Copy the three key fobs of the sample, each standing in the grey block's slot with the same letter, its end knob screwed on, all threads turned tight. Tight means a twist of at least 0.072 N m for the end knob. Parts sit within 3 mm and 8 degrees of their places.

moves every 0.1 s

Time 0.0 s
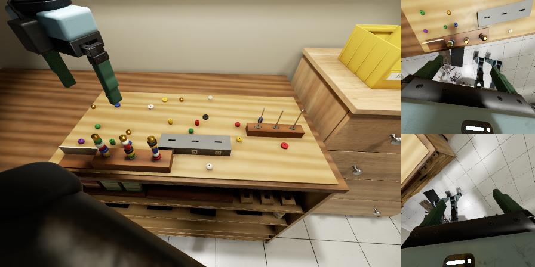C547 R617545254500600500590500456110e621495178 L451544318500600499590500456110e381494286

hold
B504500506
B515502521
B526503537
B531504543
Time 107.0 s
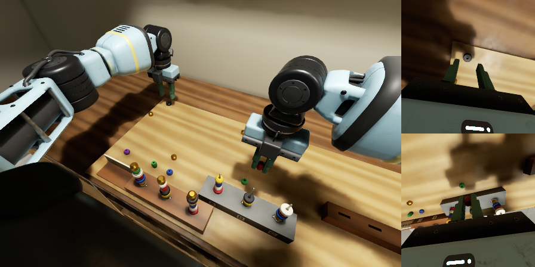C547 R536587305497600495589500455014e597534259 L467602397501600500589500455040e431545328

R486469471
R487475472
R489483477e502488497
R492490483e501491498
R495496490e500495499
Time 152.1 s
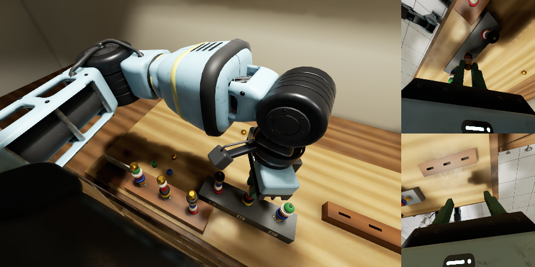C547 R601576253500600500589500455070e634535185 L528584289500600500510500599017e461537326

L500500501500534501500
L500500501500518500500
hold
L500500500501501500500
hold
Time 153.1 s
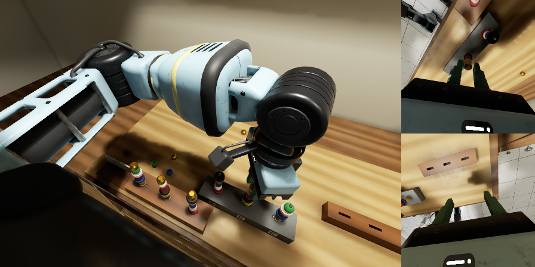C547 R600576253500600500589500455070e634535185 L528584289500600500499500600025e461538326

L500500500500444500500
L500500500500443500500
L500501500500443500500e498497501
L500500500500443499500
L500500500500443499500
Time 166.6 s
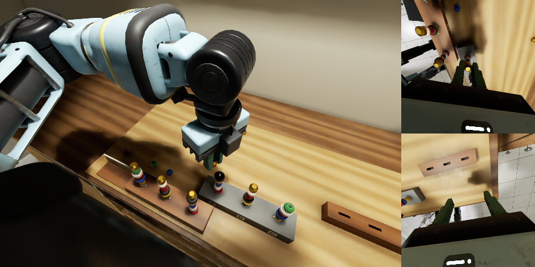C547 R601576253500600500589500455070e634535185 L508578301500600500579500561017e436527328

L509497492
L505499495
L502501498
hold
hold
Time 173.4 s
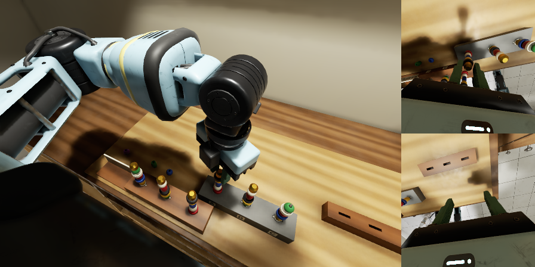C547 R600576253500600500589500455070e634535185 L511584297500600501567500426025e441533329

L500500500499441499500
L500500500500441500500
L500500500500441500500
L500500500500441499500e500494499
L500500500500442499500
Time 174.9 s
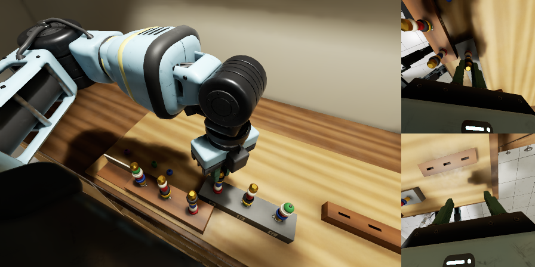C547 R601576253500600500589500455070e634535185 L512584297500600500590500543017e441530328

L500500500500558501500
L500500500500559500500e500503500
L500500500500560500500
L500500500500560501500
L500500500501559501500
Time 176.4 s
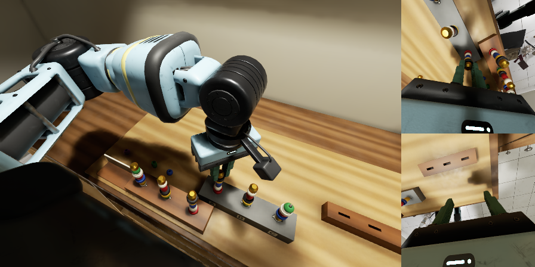C547 R601576253500600500589500455070e634535185 L512584297500600500403500474017e442537329

L500500500500560500500
L500500500500560500500e500501500
L500500500500559501500
L500500500500559501500
L500500500500560500500e499501500
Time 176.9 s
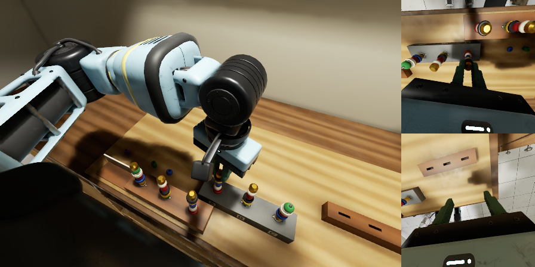C547 R600576253500600500589500455070e634535185 L512584297500600500434500575017e442539329

L500500500500560500500
L500500500501557500500
L500500500501547500500
L500500500500534501500
L500500501500518501500
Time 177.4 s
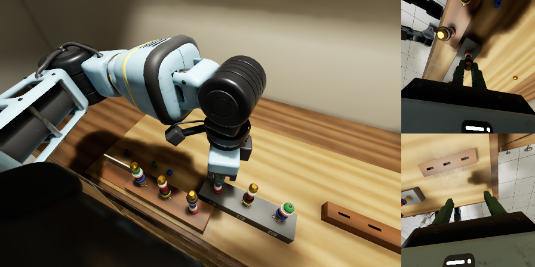C547 R601576253500600500589500455070e634535185 L512584297500600500520500598017e442540329

L500500500500506500500
hold
hold
L500499500500488500510
L500499500500474500508e500495500
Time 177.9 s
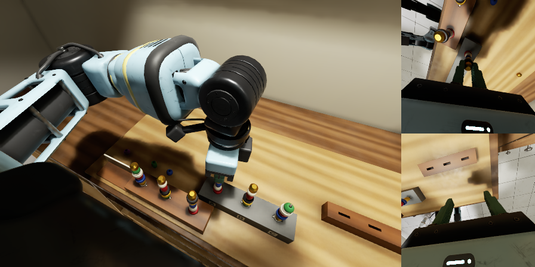C547 R601576253500600500589500455070e634535185 L512584297500600500519500598021e442540329

L500500500500458500500
L500500500500447500500
L500500500500442500500
L500500500500441499500e499496500
L500500500500441499500
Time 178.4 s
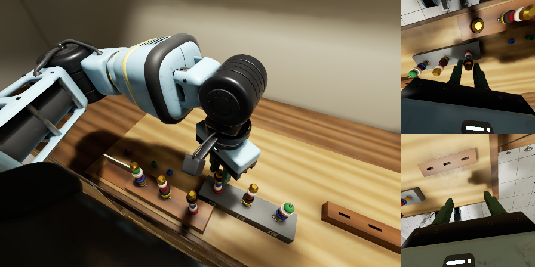C547 R601576253500600500589500455070e634535185 L512584297500600500439500579025e442538329

L499500500500441500500
L500500500500440500500e500496500
L500500500500440499500
L500500500500441499500
L500500500499441500500e500497500
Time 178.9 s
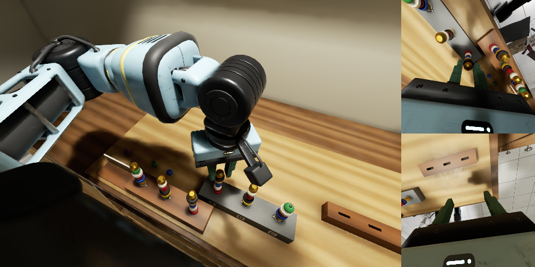C547 R601576253500600500589500455070e634535185 L511584297500600500404500470025e441537329

L500500500499441500500
L500500500500441500500
L500500500500440500500e499494500
L500500500500440499500
L500500500500441499500
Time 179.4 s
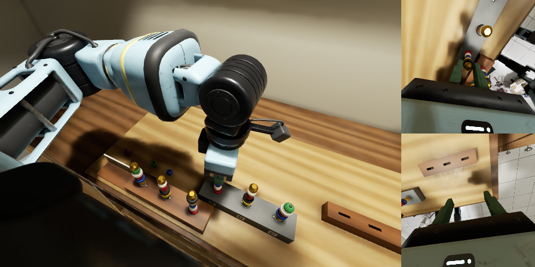C547 R601576253500600500589500455070e634535185 L512584297500600500484500401025e441535329

L500500500500441500500
L500500500500441500500e500495500
L500500500500441499500
L500500500500440499500
L500499500499440499500e500495499
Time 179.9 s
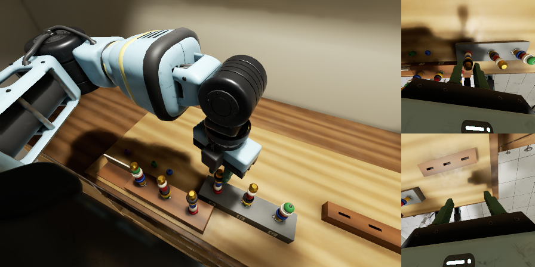C547 R600576253500600500589500455070e634535185 L511584297500600501574500433025e441533329

L500500500499441499500
L500500500500441499500
L500501500500441500500e500496500
L500500500500443500500
L500499500500453499500
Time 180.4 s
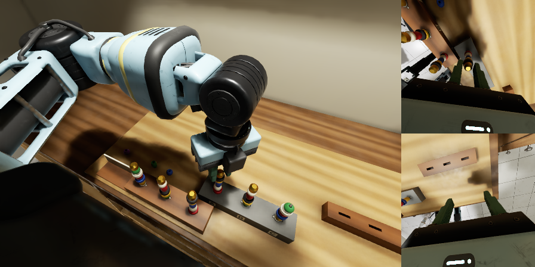C547 R600576253500600500589500455070e634535185 L511584297499600500589500545025e441530328

L500499500500468499475
L500500500500494500500
L500501500500519500500e499499500
L500501500500540500500
L500501500500553501500
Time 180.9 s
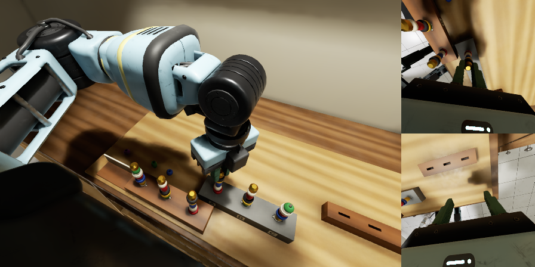C547 R601576253500600500589500455070e634535185 L512584297500600500591500542017e441531328

L500501500500559501500
L500501500500560501500e499503501
L500501500500559501500
L500501500500559501500
L500501501500560501500
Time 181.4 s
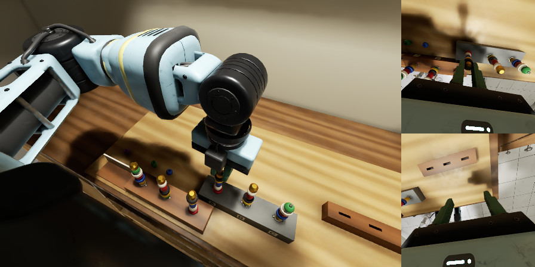C547 R600575253500600500589500455070e634535185 L512584297500600500585500448017e441533329

L500501501500560500500e499502500
L500501500501559500500
L500500500501559500500
L500500501501560501500
L500500501501560501500e502503500
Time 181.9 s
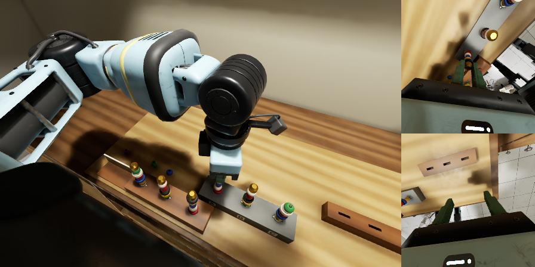C547 R601576253500600500589500455070e634535185 L512584297500600500479500402017e441535329

L500500501501559500500
L500500500501559500500e500501500
L500500500501559500500
L500500500500559500500
L500500501500560500500e499502500
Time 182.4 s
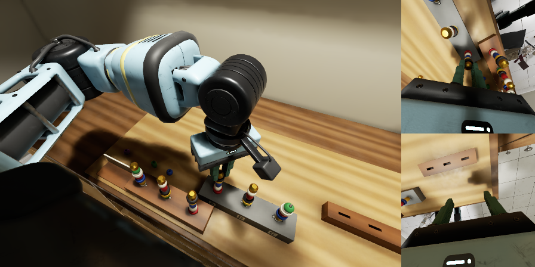C547 R601576253500600500589500455070e634535185 L511584297500600500407500464017e441537329

L500500500501560500500
L500500500501559500500
L500500500501559501500
L500500500500559501500e501501500
L500500500500560501500
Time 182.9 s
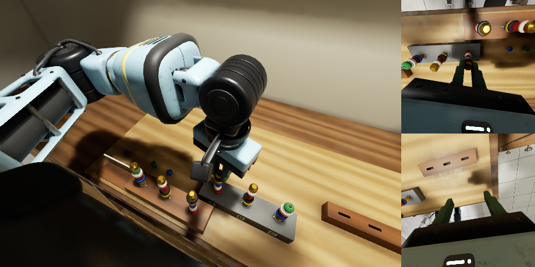C547 R601576253500600500589500455070e634535185 L512584297500600500434500575017e442538329

L500500500500560500500
L500500500500557500500e499500500
L500500500500547500500
L500500500500534501500
L500500500500518500500
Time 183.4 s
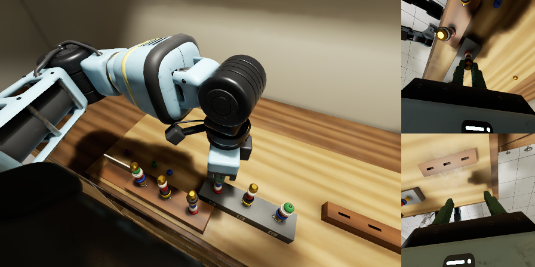C547 R601576253500600500589500455070e634535185 L512584297500600500520500598017e442539329

L500500500500506500500
hold
hold
L500501500500488500510
L500501500500473500508
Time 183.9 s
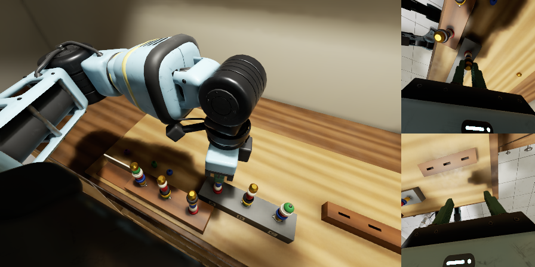C547 R601576253500600500589500455070e634535185 L512584297500600500524500597017e442540329

L500501500500458500500
L500500500500447500500
L500500500500442499500e499495500
L500500500500441499500
L500500500500441500500
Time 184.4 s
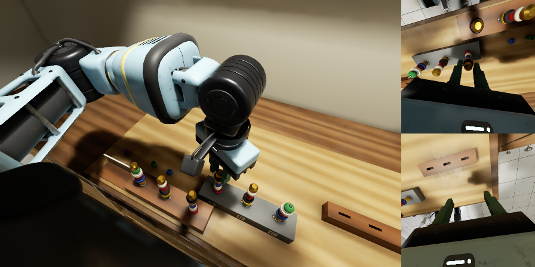C547 R601576253500600500589500455070e634535185 L512584297500600500431500572025e441538329

L500500500500441500500
L500500500500440500500e500497500
L500500500500440499500
L500500500500441499500e498494500
L500500500500441500500
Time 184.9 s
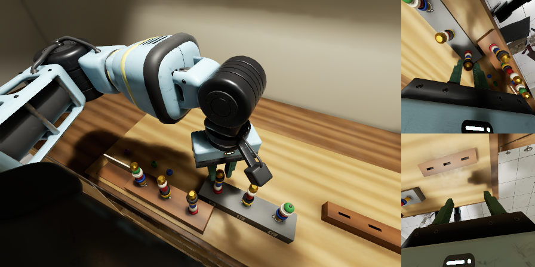C547 R601576253500600500589500455070e634535185 L512584297500600500404500471025e441537329

L500500500500441500500
L500500500499441499500
L500500500499440499500e498496500
L500500500500440500500
L500500500500441500500
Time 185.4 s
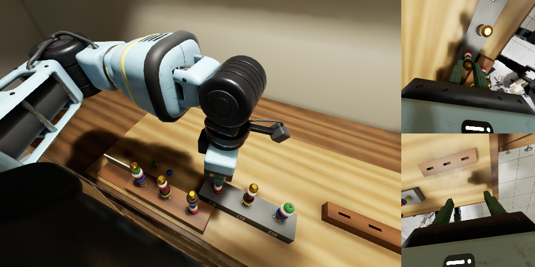C547 R601576253500600500589500455070e635535185 L512584297500600500473500404025e441535329

L500500500500441499500
L500500500500440499500e498494500
L500500500500440500500
L500500500499441500500
L500500500500441499500
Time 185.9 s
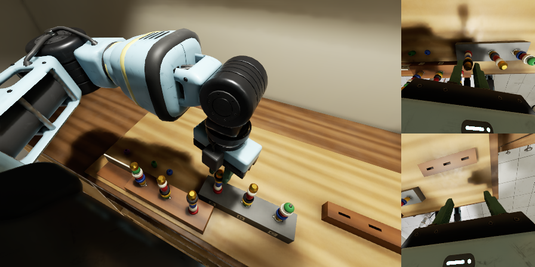C547 R601576253500600500589500455070e634535185 L512584297500600500581500442025e441533329

L500500500500441499500e498496500
L500500500500441499500
L500500500500440499500
L500500500500442499500e498495500
L500500500499453500500
